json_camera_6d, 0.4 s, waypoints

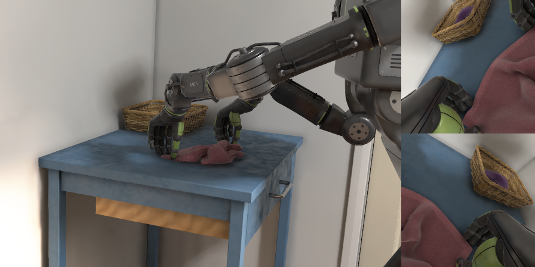R 80 23 1604, -6 98 19, -71 -17 68, 32, tips 15 24 124, 21 71 125, 4 70 126, -12 71 122, -27 72 109. L -83 51 1459, -6 98 21, 41 21 -89, 34, tips 14 -21 124, 21 -71 125, 4 -70 125, -12 -70 122, -28 -73 109. Base. Camera 1174, 6 -98 -21
{"right": {"position": [0.080, 0.023, 1.604], "rotation": [-0.703, 0.092, -0.705, -0.708, -0.174, 0.684], "gripper": 0.032, "thumb": [0.015, 0.024, 0.124], "index": [0.021, 0.071, 0.125], "middle": [0.004, 0.070, 0.126], "ring": [-0.012, 0.071, 0.122], "little": [-0.027, 0.072, 0.109]}, "left": {"position": [-0.083, 0.051, 1.459], "rotation": [0.910, -0.030, 0.413, 0.410, 0.215, -0.887], "gripper": 0.034, "thumb": [0.014, -0.021, 0.124], "index": [0.021, -0.071, 0.125], "middle": [0.004, -0.070, 0.125], "ring": [-0.012, -0.070, 0.122], "little": [-0.028, -0.073, 0.109]}, "base": [0.000, 0.000, 0.000]}

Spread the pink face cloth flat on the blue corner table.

{"right": {"position": [0.081, 0.023, 1.604], "rotation": [-0.703, 0.092, -0.705, -0.708, -0.174, 0.684], "gripper": 0.018, "thumb": [0.015, 0.030, 0.124], "index": [0.021, 0.064, 0.125], "middle": [0.004, 0.060, 0.126], "ring": [-0.012, 0.061, 0.122], "little": [-0.027, 0.064, 0.109]}, "left": {"position": [-0.082, 0.055, 1.457], "rotation": [0.910, -0.030, 0.413, 0.409, 0.216, -0.886], "gripper": 0.021, "thumb": [0.015, -0.028, 0.125], "index": [0.021, -0.064, 0.125], "middle": [0.004, -0.062, 0.125], "ring": [-0.012, -0.060, 0.122], "little": [-0.028, -0.065, 0.109]}, "base": [0.000, 0.000, 0.000]}
